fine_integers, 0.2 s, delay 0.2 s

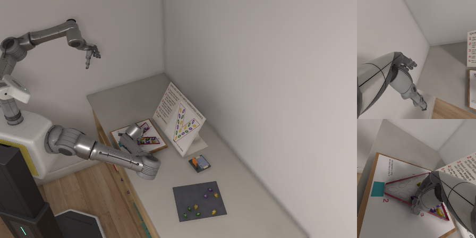R 538 -347 34, 0 1 -100, 97 22 0, 1, tips 18 38 122, 19 63 124, 7 47 74, -11 45 66. L 672 -54 493, 0 0 -100, -100 0 0, 104, tips 9 10 133, 25 -112 135, 6 -113 135, -11 -113 131. Base. Camera -747 -995 1547, 70 20 -68, 29 -96 1
53776,-34747,3425,-19557,-24550,-80,78,1757,3797,12248,1909,6308,12386,729,4682,7448,-1053,4466,6588,67152,-5350,49251,22214,-22214,-46,10370,877,991,13309,2490,-11246,13485,648,-11256,13531,-1138,-11323,13129,0,0,0

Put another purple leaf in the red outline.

53822,-34775,4678,-19562,-24552,-79,304,1757,3698,12250,1904,6510,12390,724,4681,7499,-1051,4418,6646,67155,-5331,49252,22209,-22218,-30,10370,877,991,13309,2492,-11246,13485,648,-11256,13531,-1139,-11323,13129,-2,-1,-3
